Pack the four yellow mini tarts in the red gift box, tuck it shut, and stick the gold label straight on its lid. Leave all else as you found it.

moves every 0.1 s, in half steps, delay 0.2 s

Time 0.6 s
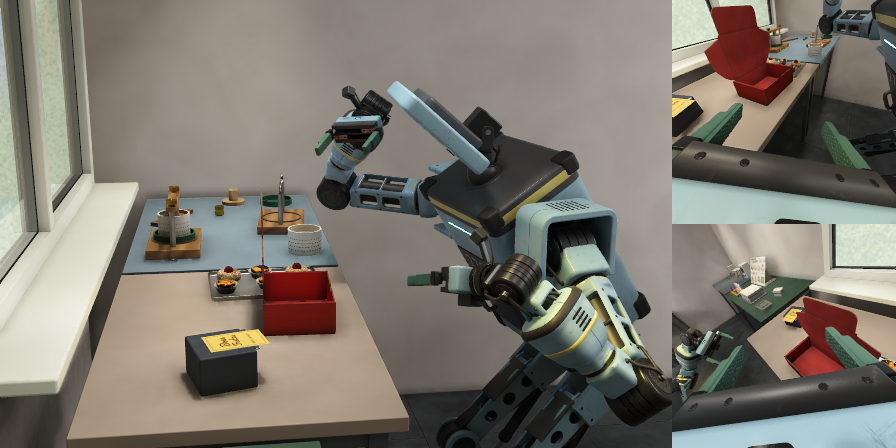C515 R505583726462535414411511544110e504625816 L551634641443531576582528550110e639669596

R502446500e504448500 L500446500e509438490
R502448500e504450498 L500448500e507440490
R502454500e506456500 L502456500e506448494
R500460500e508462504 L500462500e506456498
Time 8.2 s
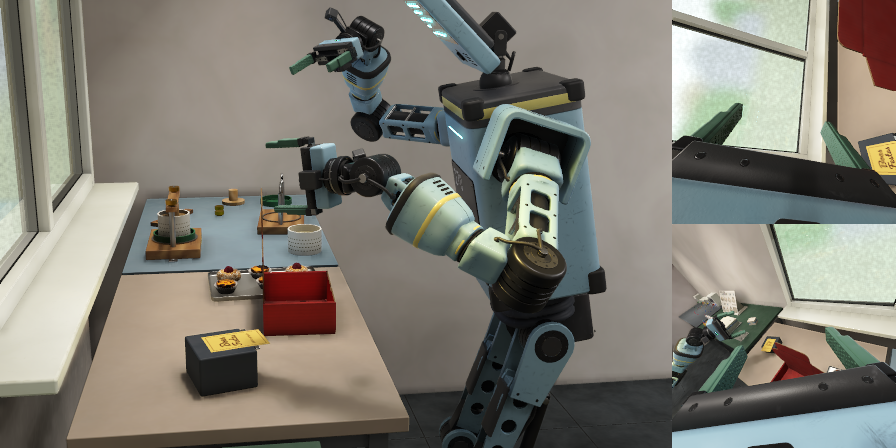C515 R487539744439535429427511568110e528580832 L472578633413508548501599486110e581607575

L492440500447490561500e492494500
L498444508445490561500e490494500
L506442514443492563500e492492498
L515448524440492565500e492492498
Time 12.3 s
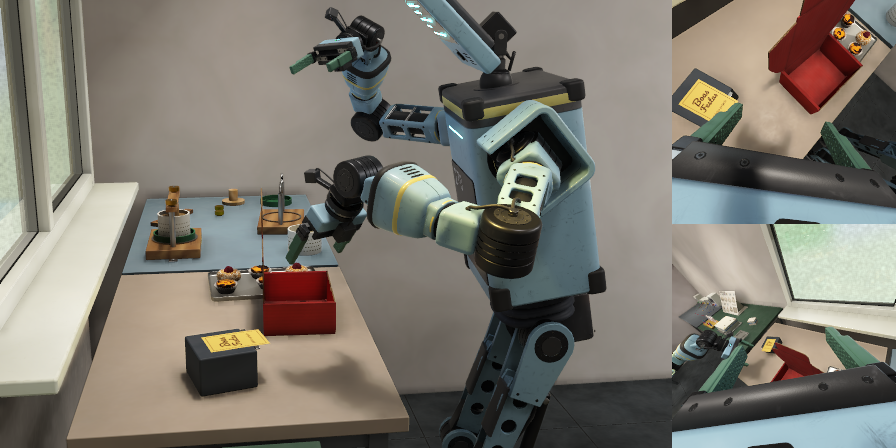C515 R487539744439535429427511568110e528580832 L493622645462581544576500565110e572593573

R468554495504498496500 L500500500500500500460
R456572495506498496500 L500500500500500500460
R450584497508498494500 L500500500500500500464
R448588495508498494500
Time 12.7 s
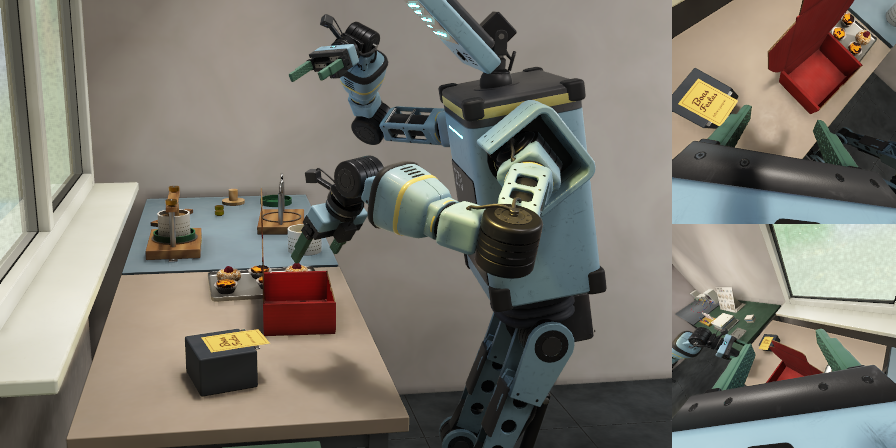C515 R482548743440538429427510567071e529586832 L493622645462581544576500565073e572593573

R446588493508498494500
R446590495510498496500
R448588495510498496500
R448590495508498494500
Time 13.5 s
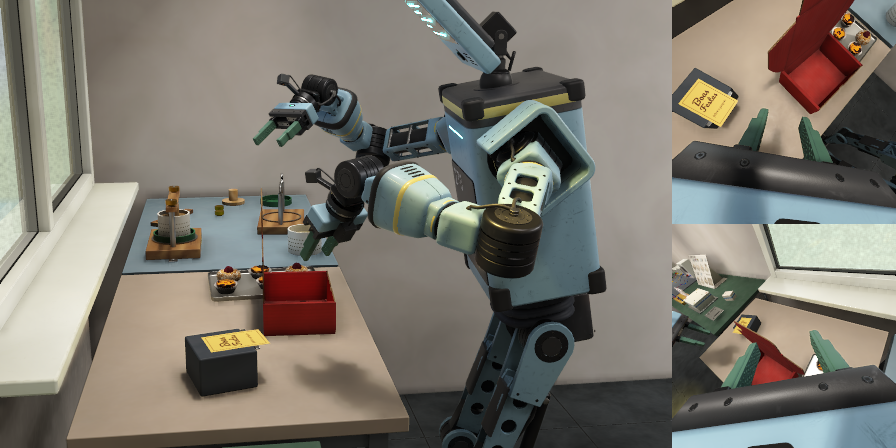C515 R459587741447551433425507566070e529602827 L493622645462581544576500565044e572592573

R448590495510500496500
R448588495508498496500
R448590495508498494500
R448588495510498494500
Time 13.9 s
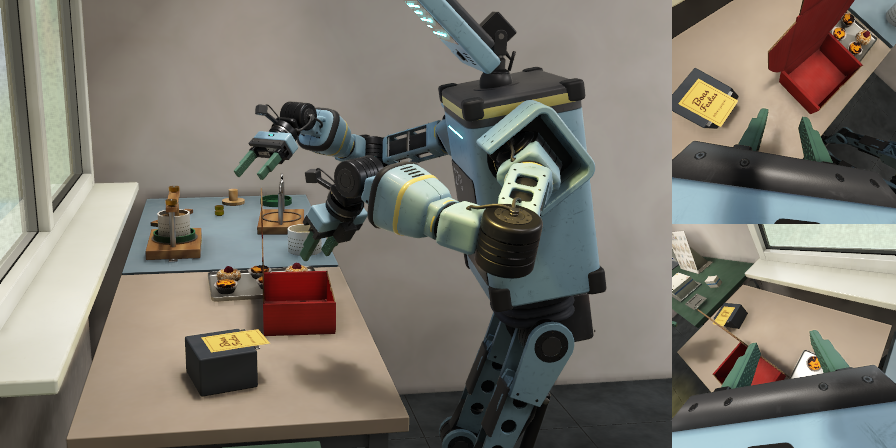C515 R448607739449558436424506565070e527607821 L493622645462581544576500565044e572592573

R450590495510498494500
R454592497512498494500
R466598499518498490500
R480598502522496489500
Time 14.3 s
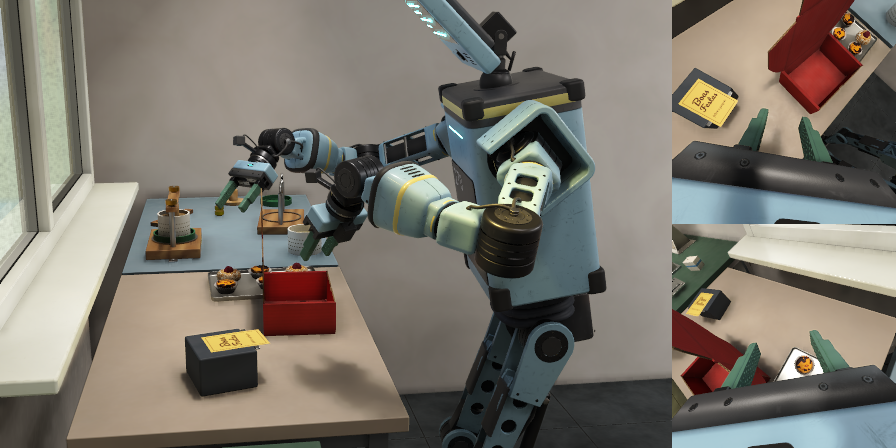C515 R438624738453564439423505564070e524610815 L493622645462581544576500565044e572592573

R496590504524494487500
R510578504526494485500
R514554504520496488500
R510532504512498492500
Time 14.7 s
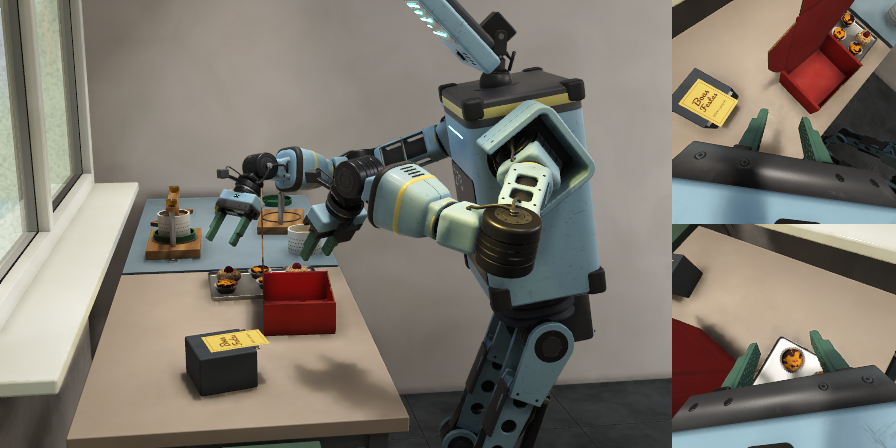C515 R433647739462578450421501561070e520611804 L493622645462581544576500565044e572592573

R506516502506498496500
R502506500
R500502500502500500500
R500500500
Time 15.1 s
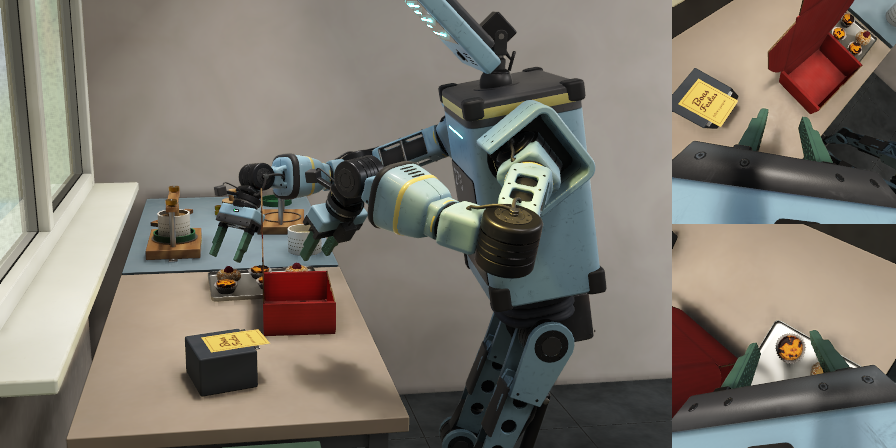C515 R435653739467584456420500559070e520611803 L493622645462581544576500565044e572592573

hold
hold
R500512500500500500504
R498526500
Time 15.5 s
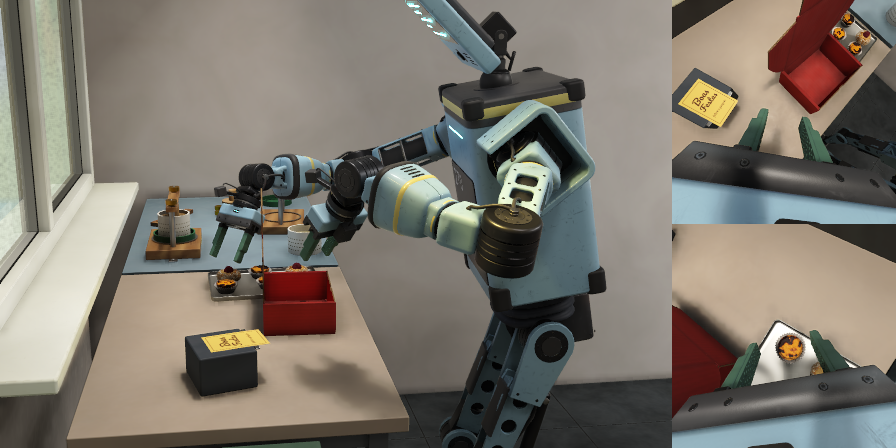C515 R435654739467584456420500559070e519611803 L493622645462581544576500565044e572592573

R498544500
R496554500
R498556500
R498548500
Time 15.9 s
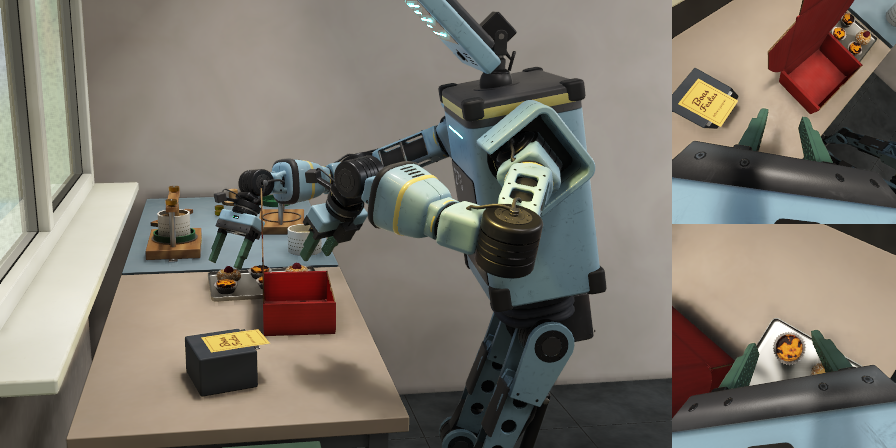C515 R435660739468584456420500559074e520614801 L493622645462581544576500565044e572592573

R500538500
R500530500
R500516500
R500506500
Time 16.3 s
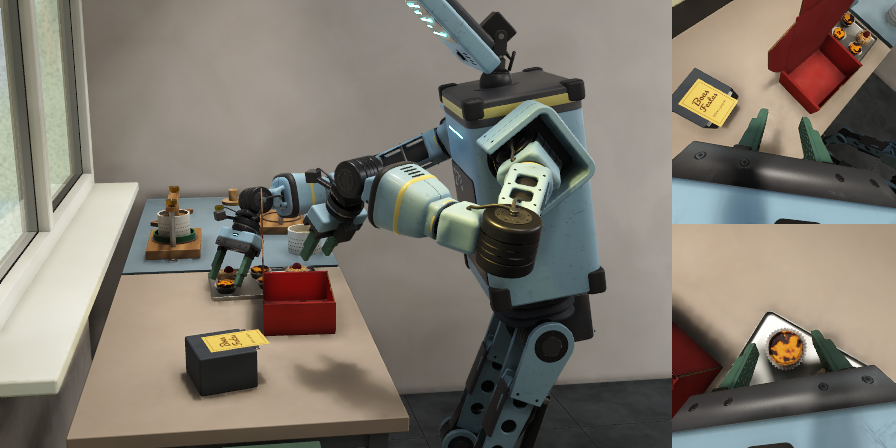C515 R435670739468584456419500559074e521616799 L493622645462581544576500565044e572592573

hold
R500500502500502500497
R500500500500502500496
R500500500500500500500
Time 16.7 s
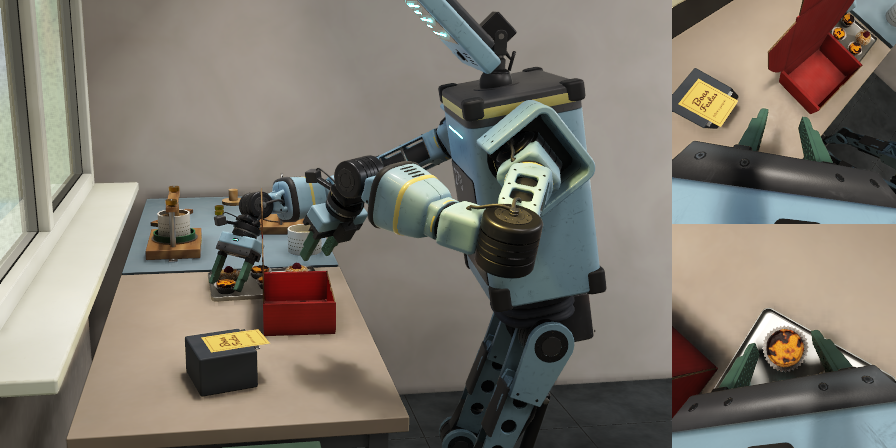C515 R435672739467584456420500560074e521617798 L493622645462581544576500565044e572592573

R500500500500500500497
hold
R500498500500500500497
hold
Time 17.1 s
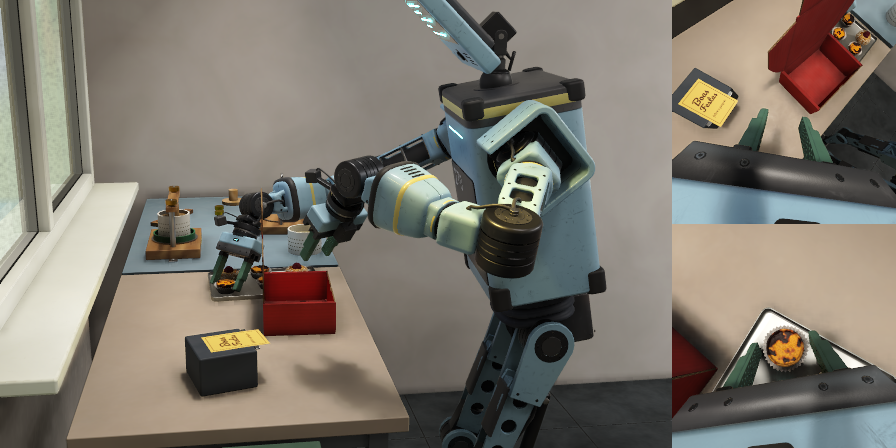C515 R435672739467584457420500560067e521617798 L493622645462581544576500565044e572592573

R500500500500500500497
hold
R500500500500500500497
hold
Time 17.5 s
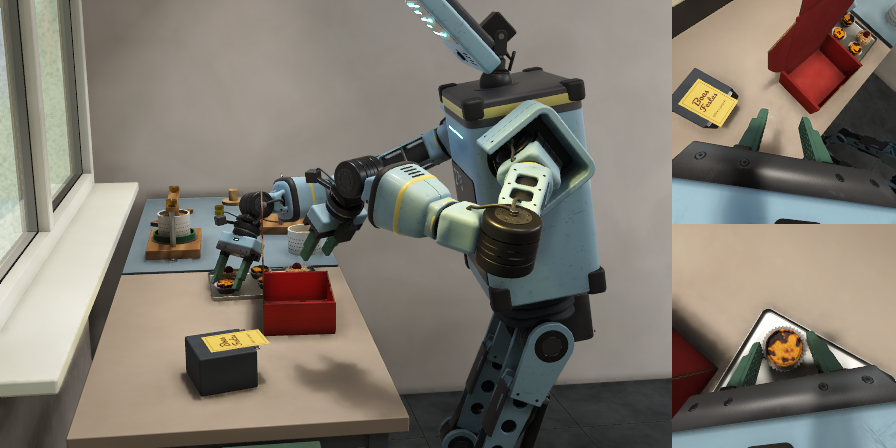C515 R435672739467584457420500560061e521617798 L493622645462581544576500565044e572592573

hold
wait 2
R500500500500500500497
R500500500500500500496
hold
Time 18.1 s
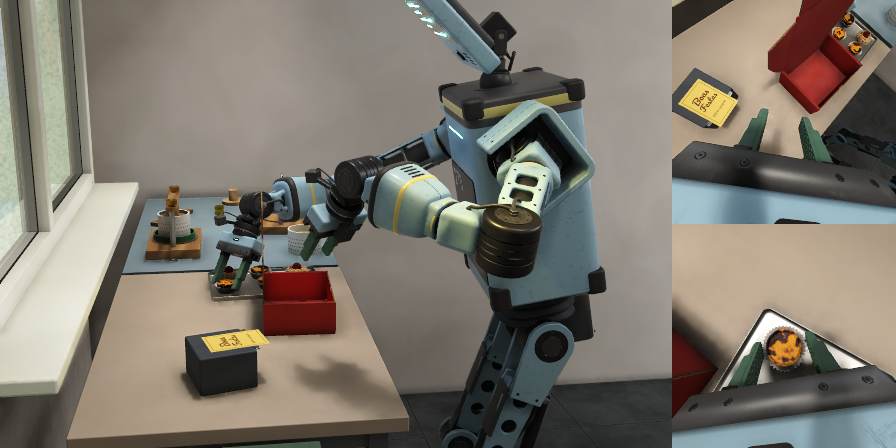C515 R435672739467584457420500560056e521617798 L493622645462581544576500565044e572592573

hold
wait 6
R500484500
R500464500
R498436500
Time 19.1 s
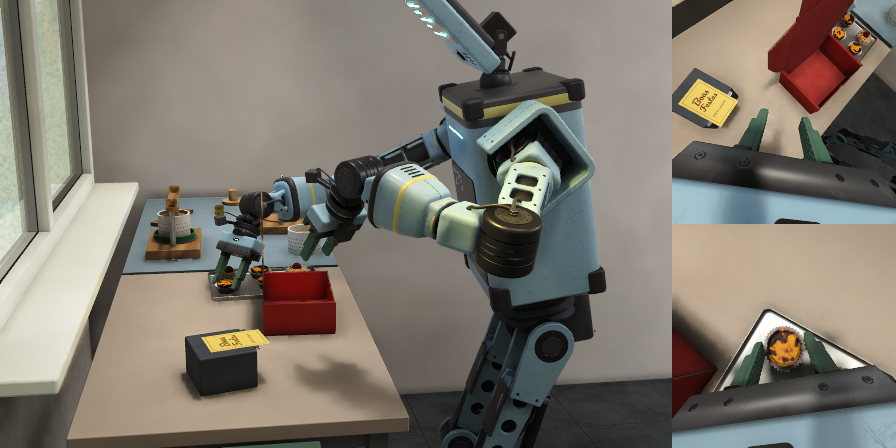C515 R435672739467584457420500560054e521617798 L493622645462581544576500565044e572592573

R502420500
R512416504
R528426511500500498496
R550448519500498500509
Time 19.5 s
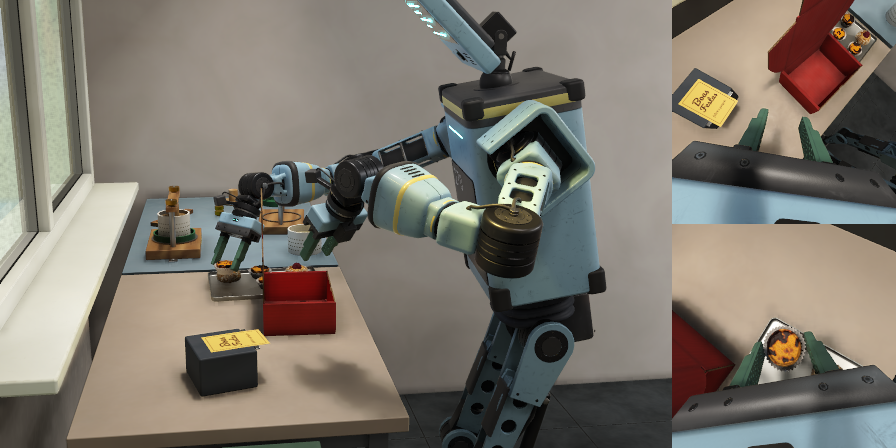C515 R435657739467584457420499560055e520613802 L493622645462581544576500565044e572592573

R571470526500498500497
R587490530
R593498532
R597502532
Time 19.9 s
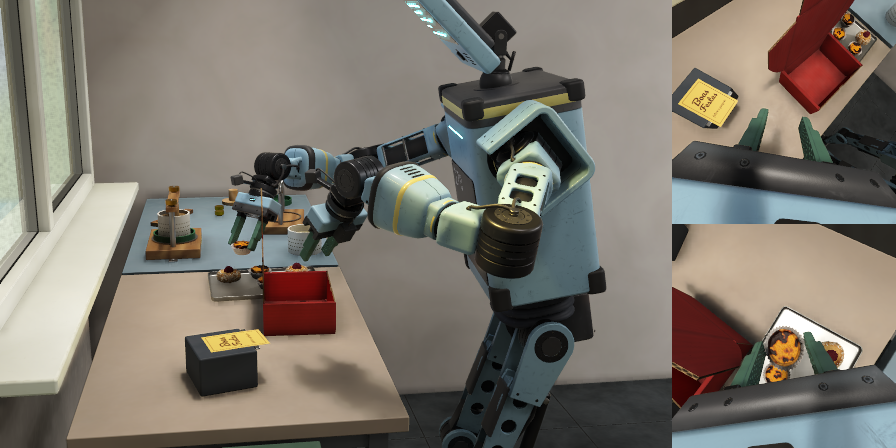C515 R450647745467584457420499560053e527611818 L493622645462581545576500565044e572592573

R595502528498502500500
R586502512498506498500
R572502492500510498500
R547502459500518500500
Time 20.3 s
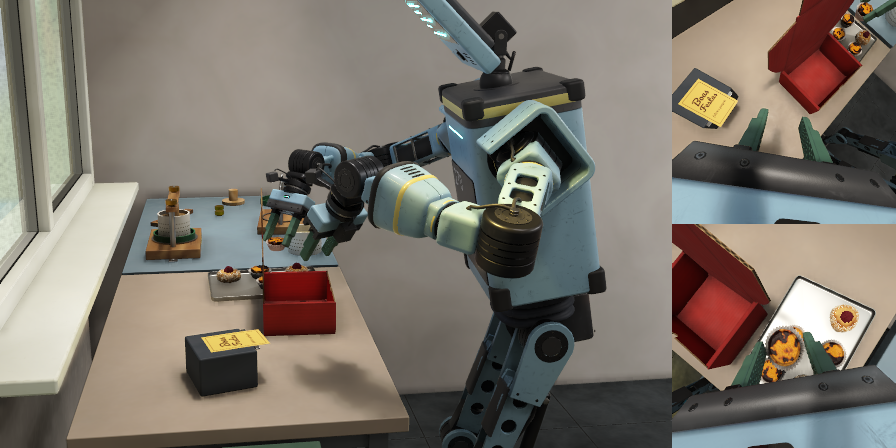C515 R470647750466584457421500562052e539612831 L493622646462581544576500565044e572592573

R526502433500524500500
R506502414500528498500
R494500406500532498500
R490502400500534500500
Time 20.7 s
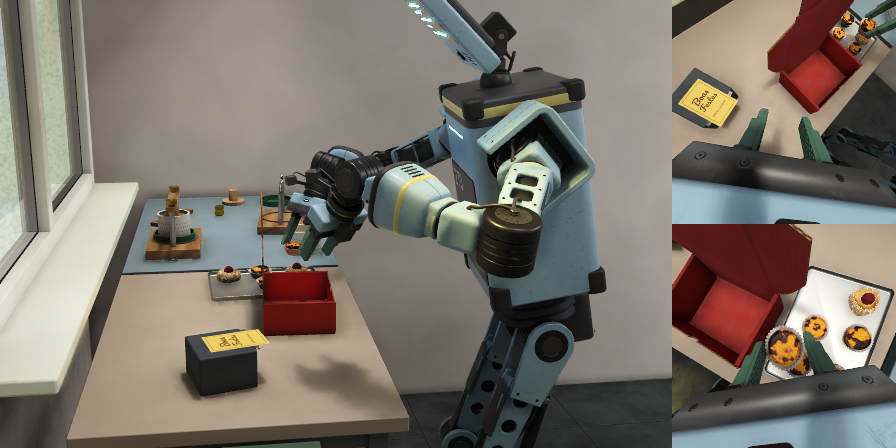C515 R477647737460584463433500574052e535617824 L493622645462581544576500565044e572592573

R490500400500532500500
R490500402498532500500
R490500402498532500500
R492502402500532500500e469494383
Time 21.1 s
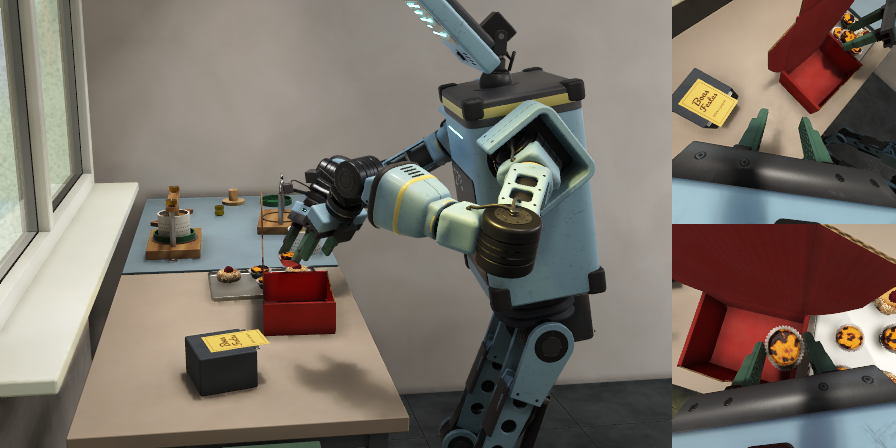C515 R475648716452584474453500588052e526623800 L493622645462581544576500565044e572592573

R492502404500532500500e464466393
R492506414500530500500e466454407
R494512428500524500500e476454423
R499522456500514500500e485468454
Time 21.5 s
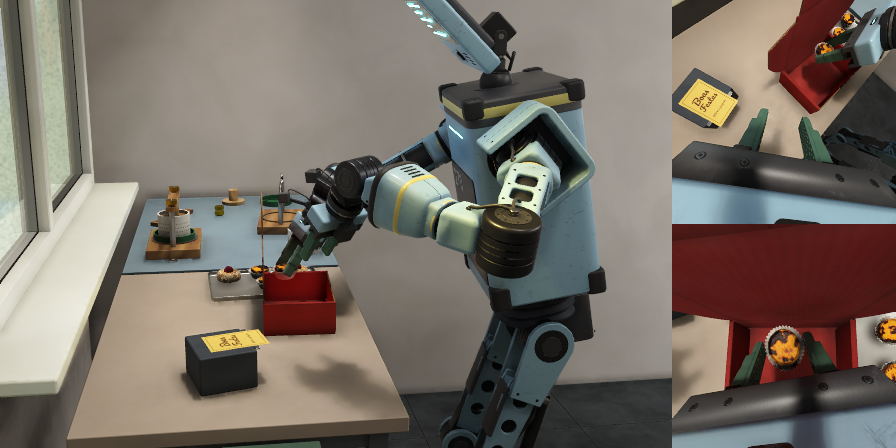C515 R473648697448584485473500596052e520620781 L493622645462581544576500565044e572593573

R498522480e490478484
R500520496498502500500e496492498
hold
hold
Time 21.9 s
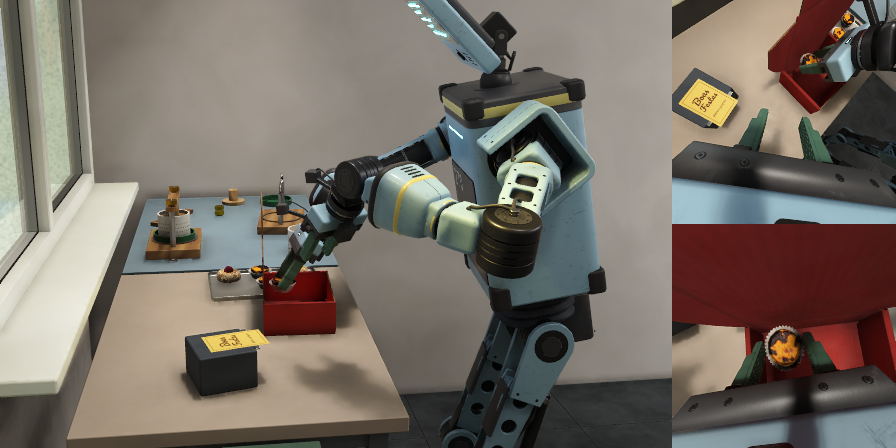C515 R472653689446584490482500598052e516612770 L493622646462581544576500565044e572592573

hold
R500514500
R500528500
R500546500e506512498
R498558500e500502500
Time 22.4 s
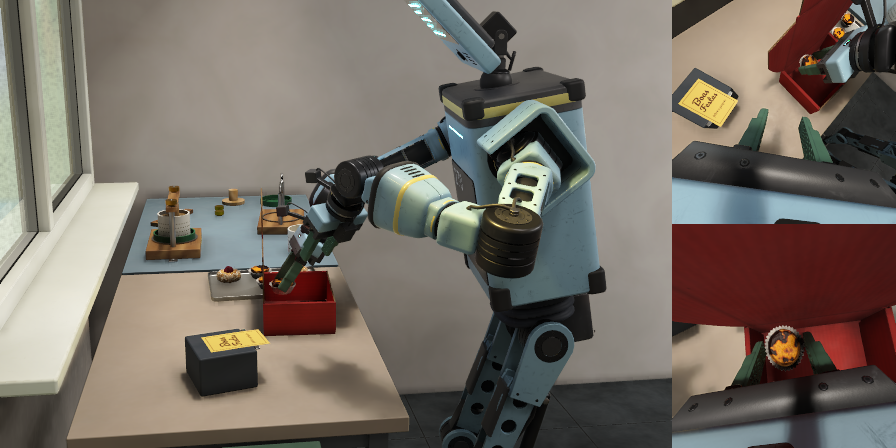C515 R472655689446584490482500598052e517614770 L493622645462581544576500565044e572592573

R498562500e502506498
R498556502
R500542500
R502530500
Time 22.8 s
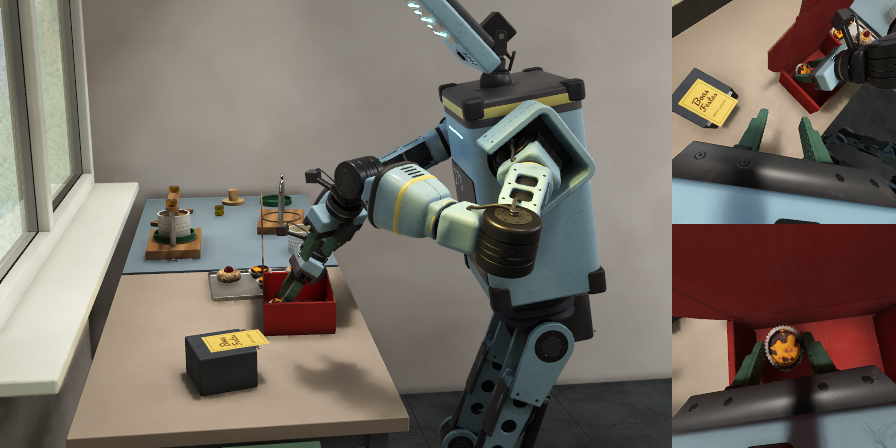C515 R472667689446584490482500598052e518616770 L493622645462581544576500565044e572593573

R502514500
hold
hold
R500506500502500498516
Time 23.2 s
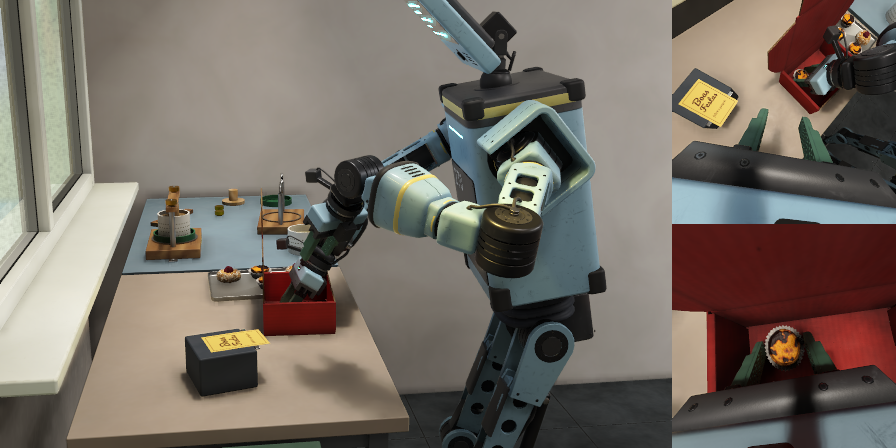C515 R472672689446583490482501598052e519617770 L493622645462581544576500565044e572592573

hold
R500504500
hold
R500488500
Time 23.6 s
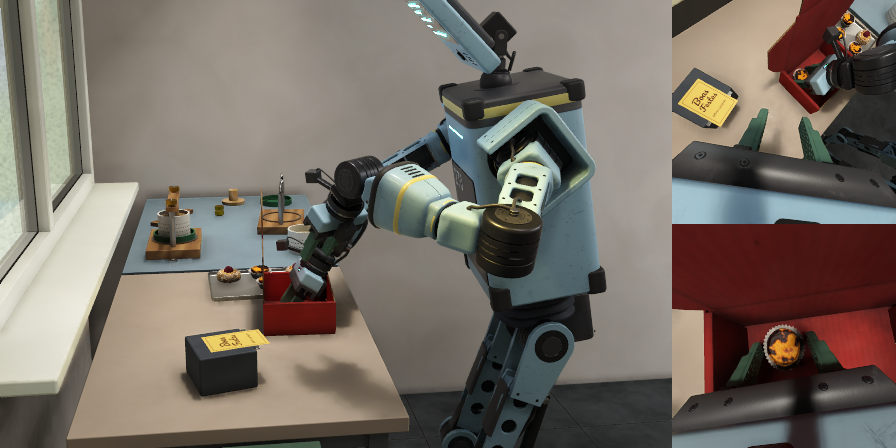C515 R472673689447584490482500598068e519618769 L493622645462581544576500565044e572593573

R500474500
R500452500
R500428500
R500420508500498500500
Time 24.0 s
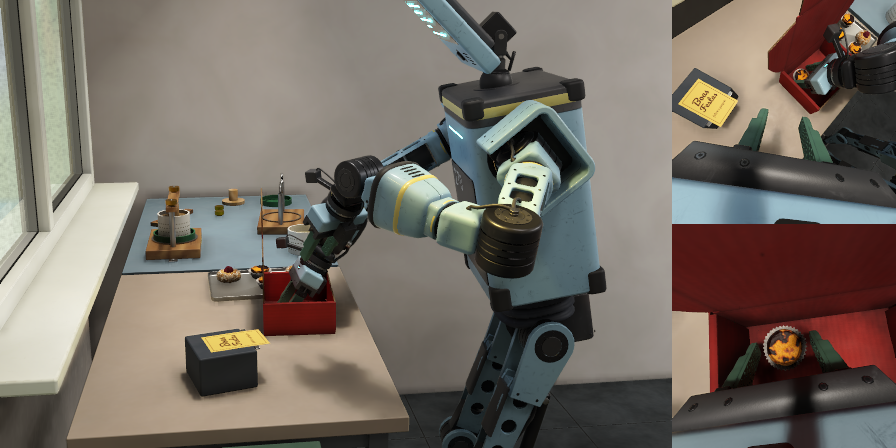C515 R472670689447584490482500598068e518616769 L493622645462581544576500565044e572592573

R499426522500496500500
R499448546500494500500
R498472570500488500500
R498488588500484498500
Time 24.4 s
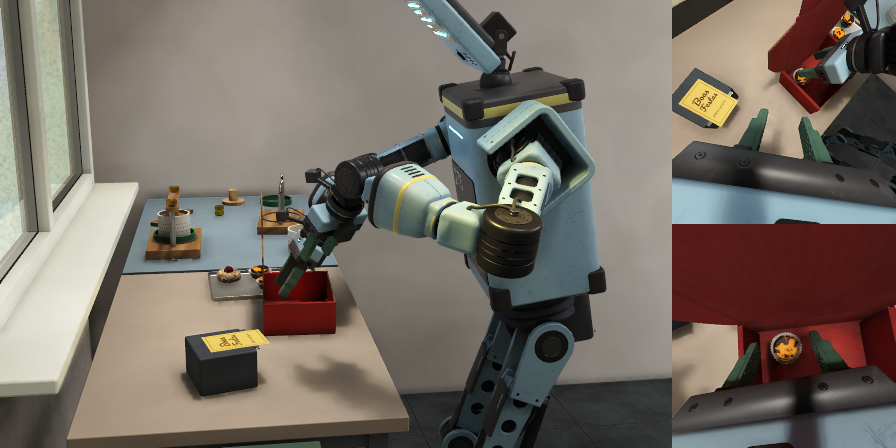C515 R472654691447584489481500598068e515610773 L493622645462581544576500565044e572592573

R498496598502482498500
R498500600502482498500
R500500600502482498500e527482609
R498498600500482500500e534478607
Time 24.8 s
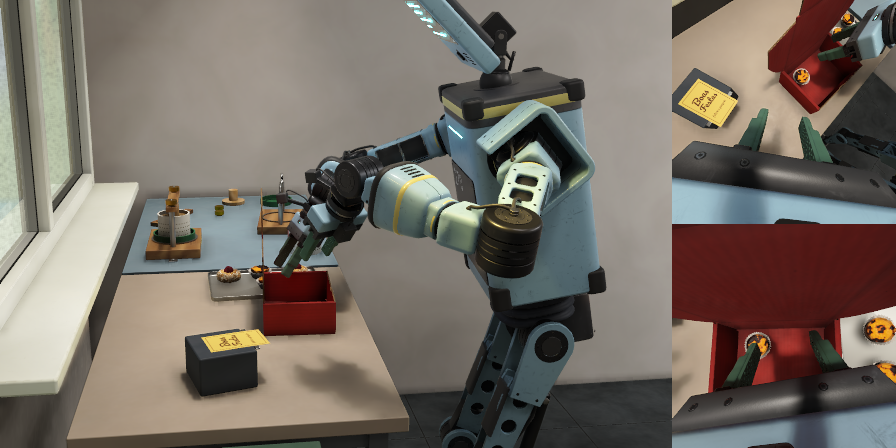C515 R472650709449584484470500595068e515608793 L493622646462581544576500565044e572592573

R498498602500482500500e540478603
R494502602502482498505e546478595
R486498600502478498500e548472585
R474498593500474498500
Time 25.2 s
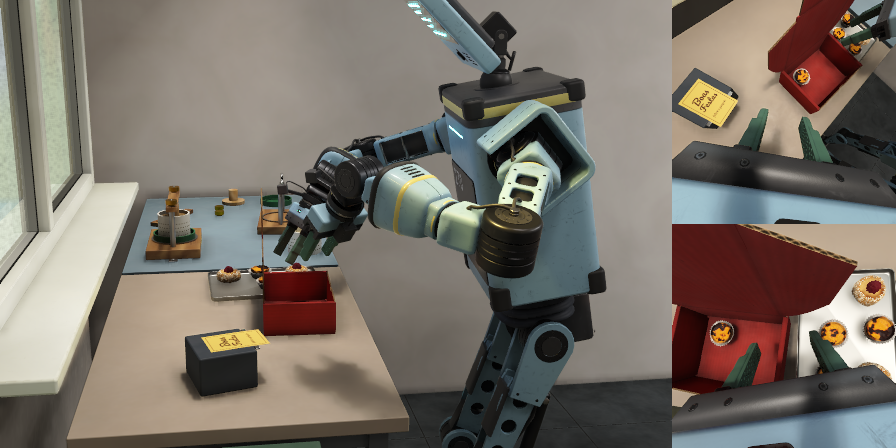C515 R471650731452585477457500590068e523604817 L493622645462581545576500565044e572593573

R460504587502470498500
R448502579502466498500
R440500571502466498500
R445504559502468498500
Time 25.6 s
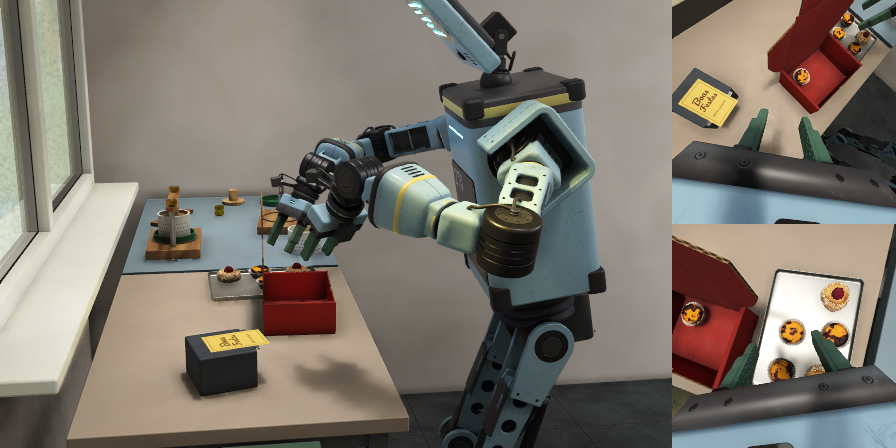C515 R466650752458586470441500580073e532598832 L493622646462581544576500565044e572592573

R457516545502474498500
R471528529502482500500
R486534514
R496528504500496500500
